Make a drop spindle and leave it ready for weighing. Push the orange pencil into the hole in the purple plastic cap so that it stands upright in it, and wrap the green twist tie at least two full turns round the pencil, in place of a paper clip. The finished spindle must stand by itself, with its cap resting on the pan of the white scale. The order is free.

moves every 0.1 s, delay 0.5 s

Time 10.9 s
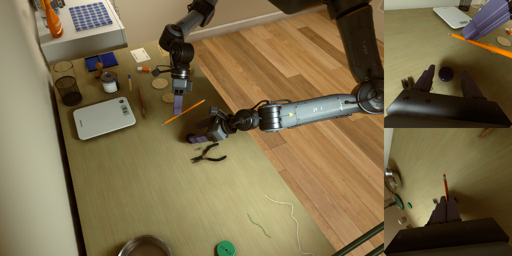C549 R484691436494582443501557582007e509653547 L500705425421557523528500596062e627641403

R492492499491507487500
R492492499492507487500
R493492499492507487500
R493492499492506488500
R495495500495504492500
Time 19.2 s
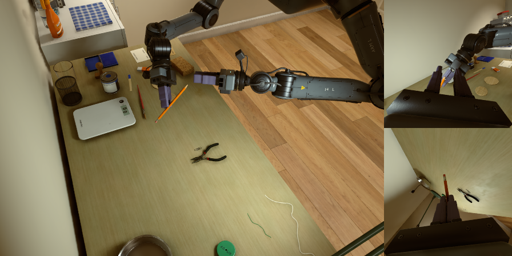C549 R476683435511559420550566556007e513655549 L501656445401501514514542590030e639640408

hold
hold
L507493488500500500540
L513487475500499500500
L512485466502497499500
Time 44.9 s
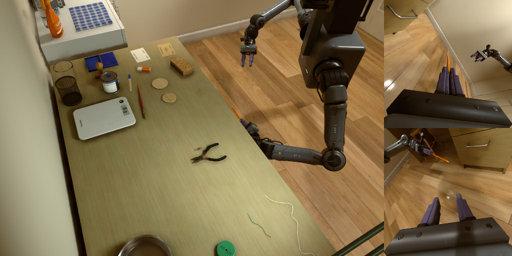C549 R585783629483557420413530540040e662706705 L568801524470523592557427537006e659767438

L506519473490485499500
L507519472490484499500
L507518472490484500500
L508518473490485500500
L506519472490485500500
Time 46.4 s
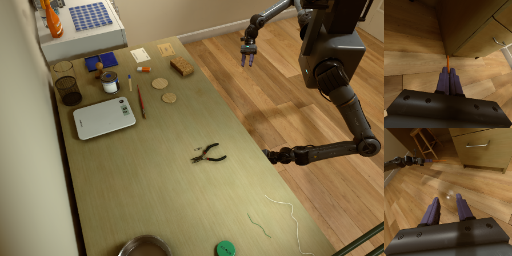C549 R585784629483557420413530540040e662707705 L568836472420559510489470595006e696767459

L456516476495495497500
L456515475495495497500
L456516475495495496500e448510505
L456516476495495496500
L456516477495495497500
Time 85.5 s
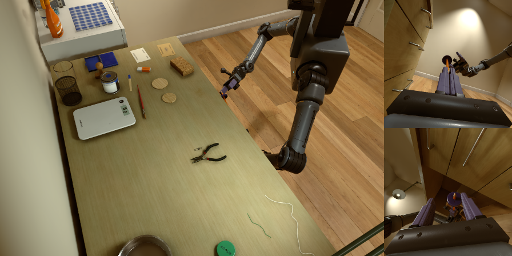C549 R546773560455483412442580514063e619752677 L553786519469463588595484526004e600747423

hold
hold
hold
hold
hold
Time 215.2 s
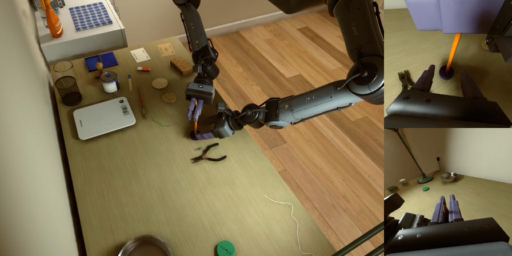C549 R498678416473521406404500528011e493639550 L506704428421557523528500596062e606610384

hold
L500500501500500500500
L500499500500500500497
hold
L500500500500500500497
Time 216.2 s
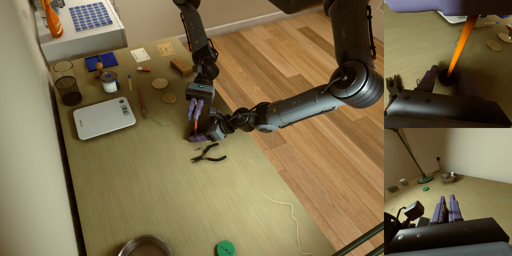C549 R498678416473521406404500528011e493639550 L499711429421558523528500596050e597615385

L500500500500500500497
hold
hold
hold
hold
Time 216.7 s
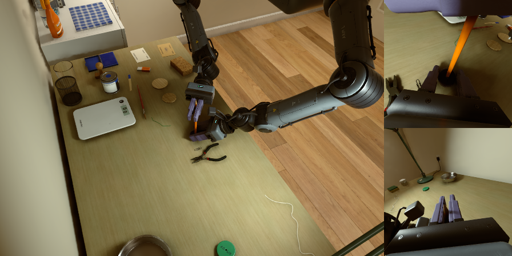C549 R498678416473521406404500527011e493639550 L499711429421558523528500596043e597615385

hold
hold
hold
hold
R500501500500500500512 L500500500500500500496
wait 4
R501501504498500501500
R503502510494500502500 L501501500
R504504513492501502500
R504505514491500502500 L501502501
R504503512491500502500 L500502500
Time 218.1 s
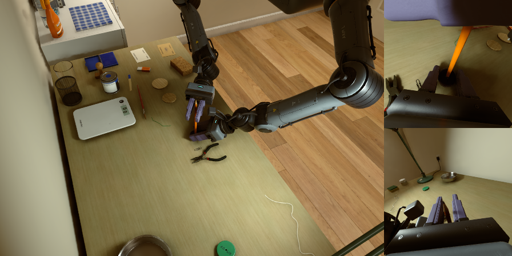C549 R498678417473520406404500527023e493639550 L499711429421558523528500596043e597615385

R503503512492500502500
R503503509494500502500
R501502505
R501501502498500500500
R500500501
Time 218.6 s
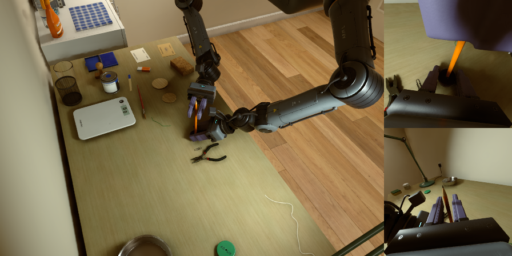C549 R500680423472507404404500528023e496644554 L499711429421557523528500596043e597615385

hold
hold
L500502500499500499517
hold
L501502500500500500500
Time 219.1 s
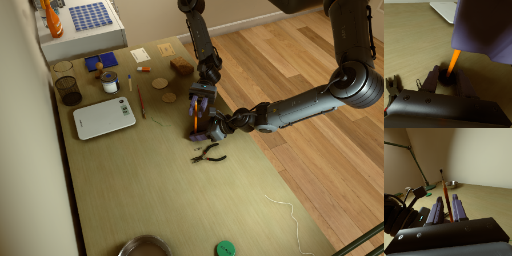C549 R501681426472500404404500528023e498647555 L499711429421557523528500596043e597615385

hold
hold
L507492497
L519480494500500500486
L523474486498501496500
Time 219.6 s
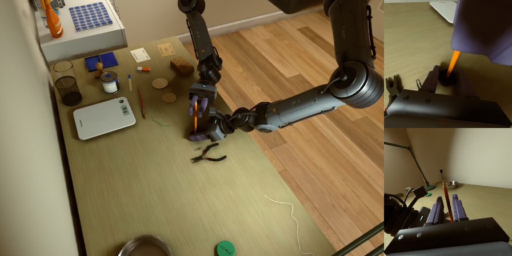C549 R501681426472500404404500528023e498647555 L500711429422558523528500596060e597615385

L519476476496502491500
L508480470495503487500
L501486468495503485500
L496490468494503483500
L493491468493503483500
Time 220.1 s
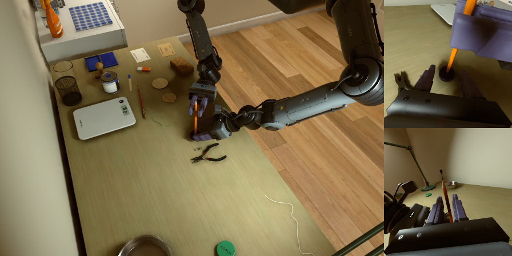C549 R501681426472500404404500528023e498647555 L506704426423560522528500596055e606608383

L485493475494503483500e466488498
L477497483494503482500e447490501
L465500493493503483500
L456504503493503483500
L452506509493503483500
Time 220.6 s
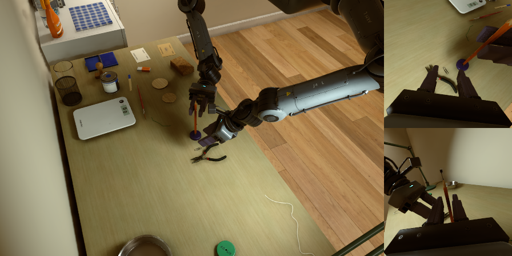C549 R501681426472500404404500528023e498647555 L507696409444581518534502594046e607598381

L451506510493503484500
L456506516494502486500
R500500500 L463507526495502488500
L474509534496502490500
L484510539497501493500
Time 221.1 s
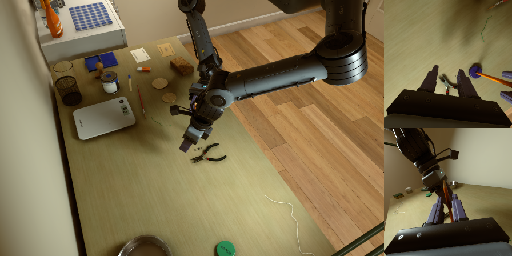C549 R501681426472500404404500528023e498647555 L488697406473596510540502592046e571595388

L490511541497500496500
L493511541498500497500
L493509541499501497500
L494509540499501497500
L496507530
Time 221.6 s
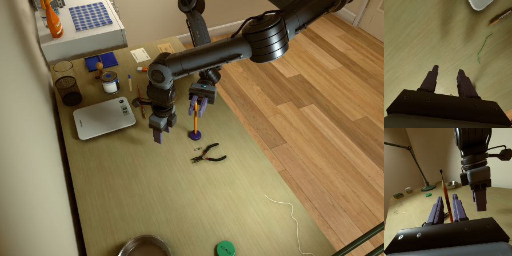C549 R501681426472500404404500528023e498647555 L470702422494600503544500590046e540598411

L498503514499500499500
L499501502
hold
L500500500
hold
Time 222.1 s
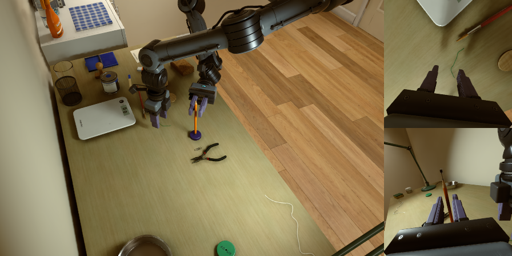C549 R501681426472500404404500528023e498646555 L467707443499600500545500590046e531603426

L500500500500500500478
L503505498
L507514496501500500500
L507518496
L504515498
L501508500
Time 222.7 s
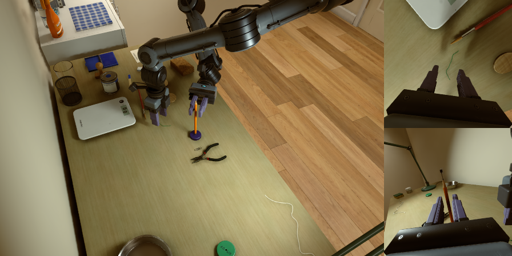C549 R501681426472500404404500528023e498646555 L467707443500600500544500590046e530603427

L500503500
hold
L500500500500500500476
hold
hold
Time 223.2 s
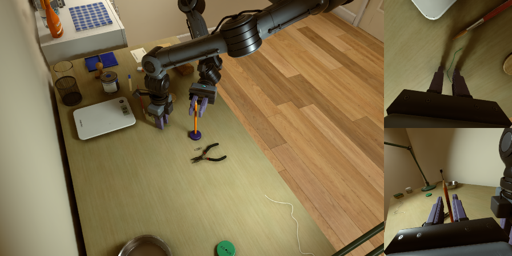C549 R501681426472500404404500528023e498646555 L469714442500600501544499590024e531607427

hold
hold
hold
L499484498
R500500500500500500515 L498467495
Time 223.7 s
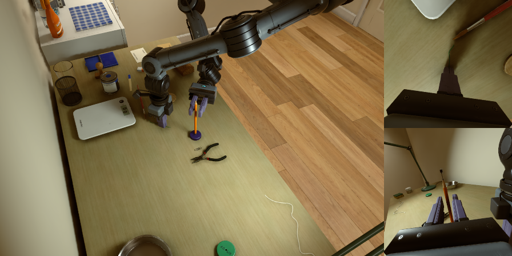C549 R501681426472500404404500528023e498646555 L469714442500600501544499590000e531607427

L500460490499502500500
L504462487498506499500
L508467483497511499500e507471485
L512472479496514499500
L514477477495515498500
L515481477494515498500
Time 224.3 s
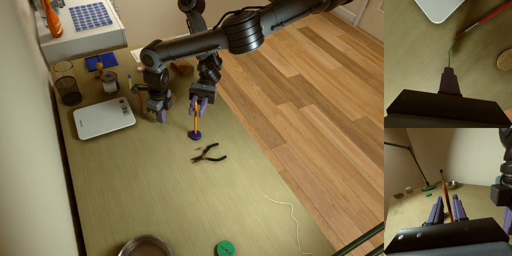C549 R501681426472500404404500528023e498646555 L469703440500600500546500589000e533600422

L514482478495516498500
L514482477495516498500
L514481477495515499500
L514481477495515499500
L513482478495516498500
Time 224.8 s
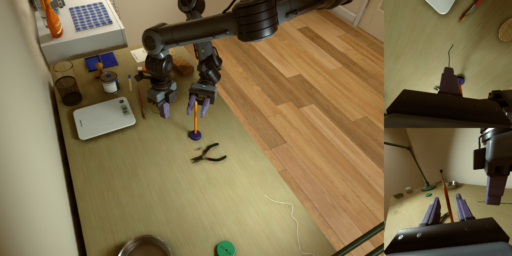C549 R501681426472500404404500528038e498647555 L476687429501600491567506574000e537586413

L513482478495516498500
L514482479495515499500
L515484480495515499500
L518487486495515498500
L520491494495515498500
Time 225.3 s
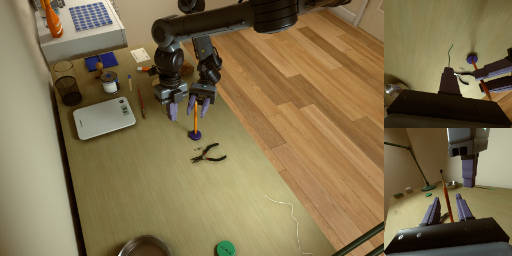C549 R501681426472500404404500528038e498646555 L483677416499598481586510549000e545576406

L521496500495515499500
L521499504495514499500
L514500503497508499500
L506500501499503499500
hold
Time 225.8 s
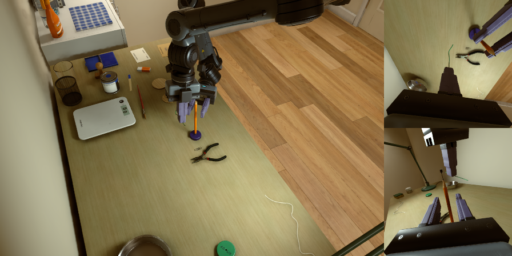C549 R501681426472500404404500528038e498646555 L492669407494596473597511520000e555568399

L500500501500500500500
hold
hold
L503506506498500500500
L507512511497499500500
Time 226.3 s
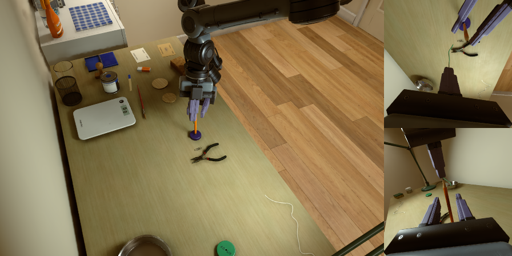C549 R501681426472500404404500528038e498646555 L499669408491595469599511506000e559567397

L507512513497499500500
L506508512
L504505510e495498504
L504504509
L503503506
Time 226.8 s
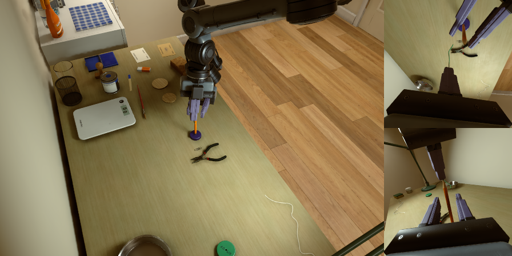C549 R501681426472500404404500528038e498647555 L501672411492594466599511506000e557568398

L501502503
L500500501
hold
hold
hold
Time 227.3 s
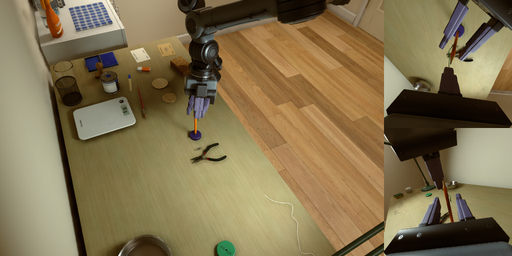C549 R501681426472500404404500528038e498647555 L503674416491593465599512506000e554568400

R500500500500500500497
R500500500500500500496
hold
R500500500500500500497
hold
R500500500500500500497
hold
R500500500500500500497
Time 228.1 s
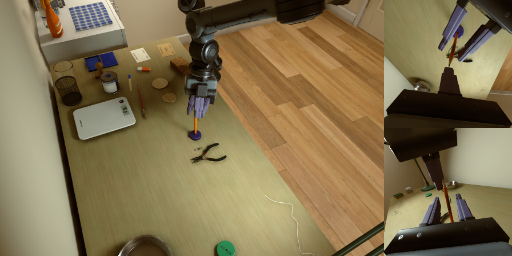C549 R501681426472500404404500528034e498647555 L503674416491593465599511506000e554568400

hold
R500500500500500500497
hold
R500500500500500500497
hold
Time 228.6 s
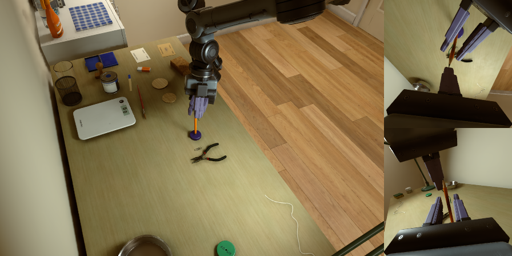C549 R501681426472500404404500528025e498647555 L503674416491593465599511506000e554568400

R500500500500500500497
hold
R500500500500500500497
hold
R500500500500500500497
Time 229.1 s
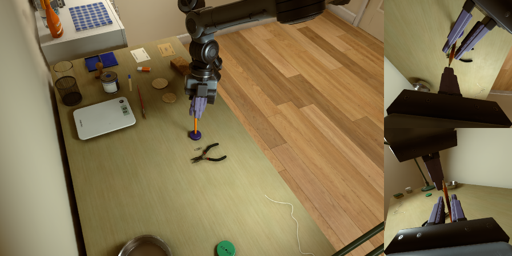C549 R501681426472500404404500528019e498647555 L503674416491593465599511506000e554568400

hold
R500500500500500500497
hold
hold
hold
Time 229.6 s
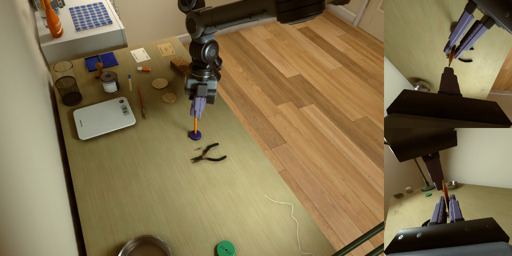C549 R501681426472500404404500528010e498647555 L503674416491593465599511506000e554568400

hold
hold
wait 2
L500500500500500500513
hold
hold
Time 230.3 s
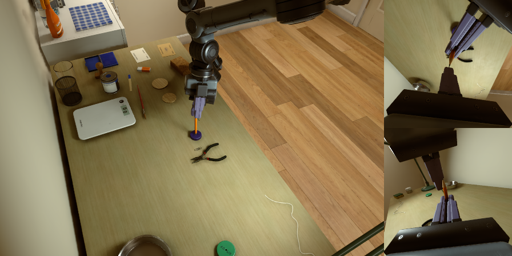C549 R501681426472500404404501528007e498647555 L503674416491593465599511506000e554568400

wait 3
L501496499501500501513
L502489496503499501500
L502488494507498501500
L502494495513497502500
L503500496516496503500
L503501497517496504500
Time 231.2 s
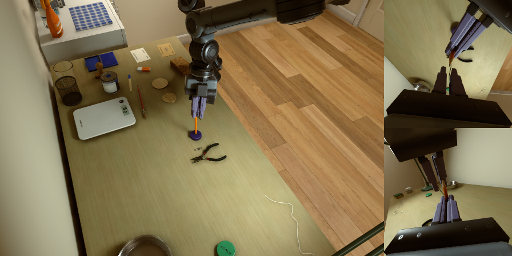C549 R501681426472500404404500528007e498647555 L503674416491593466599512506020e555568400

L502500497517496504500
L502500497517496503500
L502500497518496503500
L502499497518496504500
L502499497517496504500
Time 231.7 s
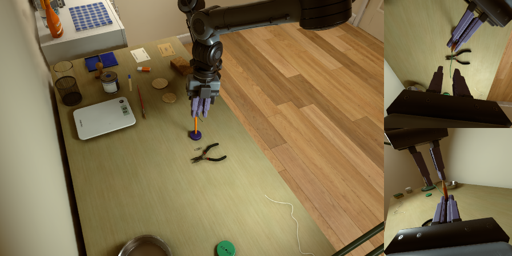C549 R501681426472500404404501528007e498647555 L504671414489598485598513514026e570570390

L502499497517496503500
L502499496517496503500
L502498496517496504500
L502498496517496504500
L502498496518496504500
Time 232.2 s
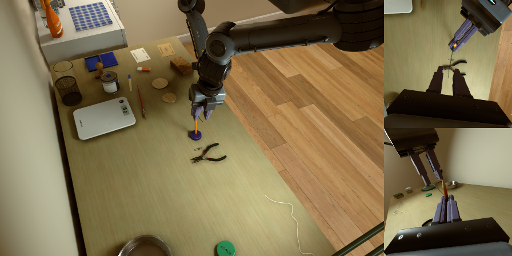C549 R501681426472500404404501528007e498647555 L505670412482597517596513526026e586576383

L501497496518496504500
L501497496517496504500
L502497496516496503500
L502497496516497503500
L501498497512498503500
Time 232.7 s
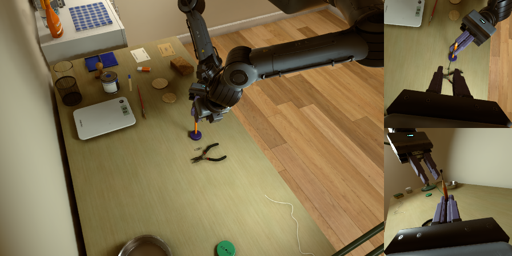C549 R501681426472500404404501528007e498647555 L506670410474585546592509537026e596583381

L501499498507498502500
hold
hold
hold
hold
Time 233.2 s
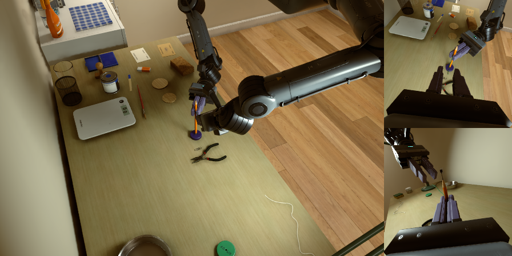C549 R501681426472500404404500528007e498647555 L507668408465565568589501545026e601588381

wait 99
L499505503500500500494
L498511506
L498513507
L498511505
L499506503
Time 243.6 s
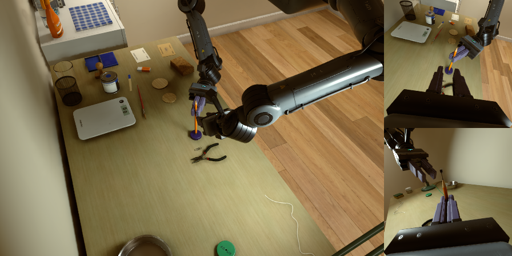C549 R501681426472500404404501528007e498647555 L507668408463562570589500546026e602589381

L500502501
hold
hold
L500500500500500500480
hold
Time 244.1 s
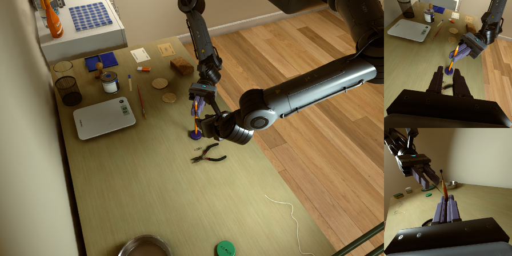C549 R501681426472500404404500528007e498647555 L506673410463562570589500546026e600591381

hold
hold
hold
hold
hold
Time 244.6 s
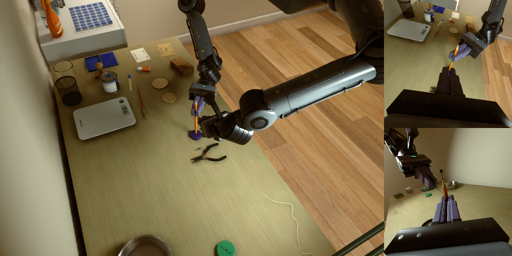C549 R501681426472500404404500528007e498647555 L506673410463562570589500546000e600591381

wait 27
L500493503
L501486506499500499500e505491501
L505486509496500498500
L510490511493500496500
L514496513491500495500
L516499516489500494500
L516501520488500493500
L513501524487501493500
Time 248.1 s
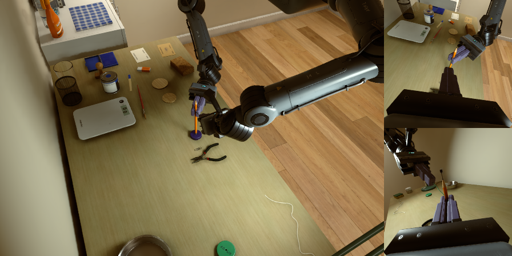C549 R501681426472500404404501528007e498646555 L507669412464563569589500546000e602588381

L509502527485501492500
L504503530485500492500
L497504530485500492500e458486505
L491504529485500491500
L484502526484500491500
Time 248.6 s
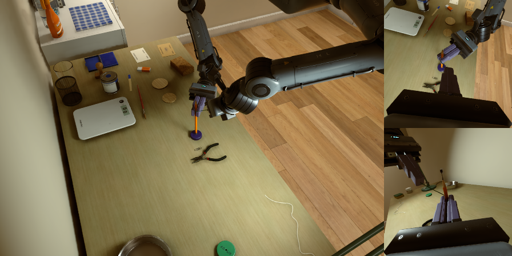C549 R501681426472500404404501528007e498646555 L515668421471579554588500547000e606585381

L479501523484500491500
L479501515487500492500
L482502507490500494500
L484501504491500495500
L482501502492500495500
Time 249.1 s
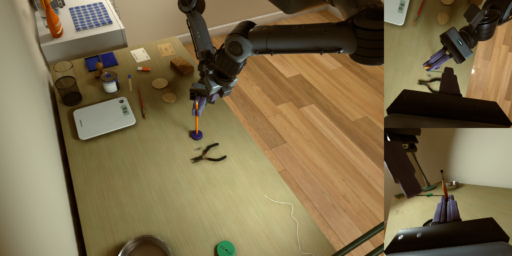C549 R501681426473499404404501527007e498647555 L513670437484595528588501547000e581577385

L475502497494500496500
L471503490495500498500
L474503481
L479503475
L487501470
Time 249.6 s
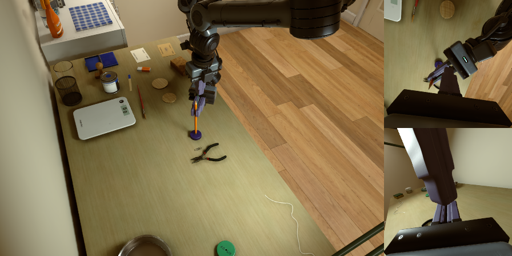C549 R501681426472500404404500528007e498647555 L502671443498600504589500546000e556572398

L495500468e507496495
L504500469
L512500473
L520500478
L524500484
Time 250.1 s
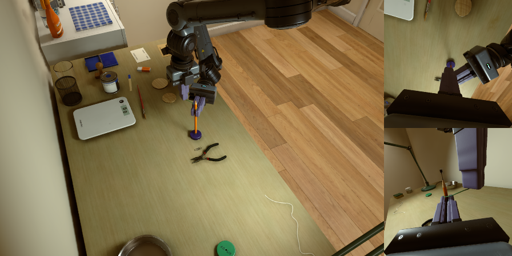C549 R501681426472500404404500528007e498647555 L489672432500600500589500546000e550573402

L526500492
L527500499
L526500506
L523501513
L517500518
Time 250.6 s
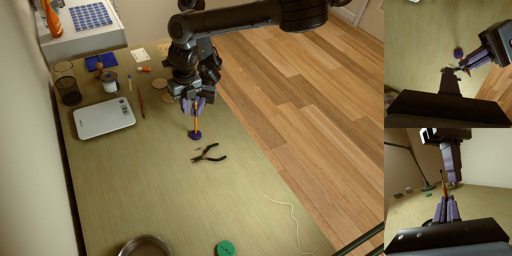C549 R501681426472500404404500528007e498647555 L495672419499600500589500546000e560572395

L511500521
L504500523
L498500523
L492500521
L488500518
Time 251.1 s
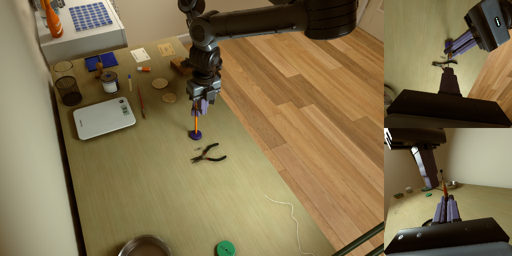C549 R501681426472500404404500528007e498647555 L509672422499600500589501546000e568572390

L484500513e481498512
L481500507e483496512
L481500501e486499510
L482500497
L484500492
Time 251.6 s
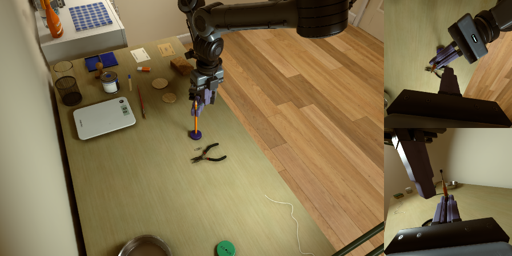C549 R501681426472500404404500528007e498647555 L509672434500600500589501546000e561572394

L488500489
L492500486
L495500486
L498500489
L500500494
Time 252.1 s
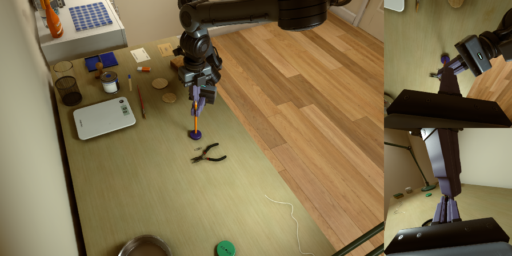C549 R501681426472500404404500528007e498646555 L498672435500600500589500546000e554571399

L500500498
L500500499
hold
hold
hold
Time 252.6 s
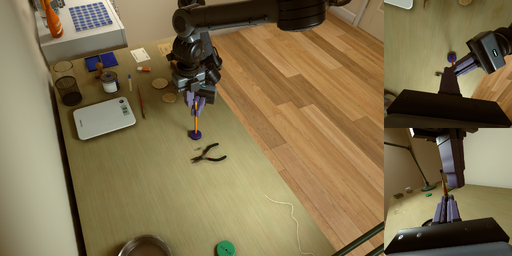C549 R501681426472500404404500528007e498646555 L496673429500600500589500546000e555572398

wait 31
L500500500500500500514
hold
hold
hold
hold
hold
L499498500
L498492499
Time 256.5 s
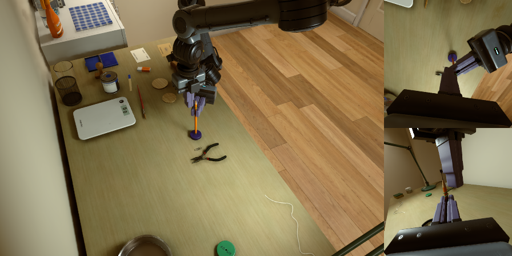C549 R501681426472500404404500528007e498646555 L496673428500600500589500546005e555572398

L498488496
L500490491
L504495487500500500486
L509500485
L513505486
L517509492
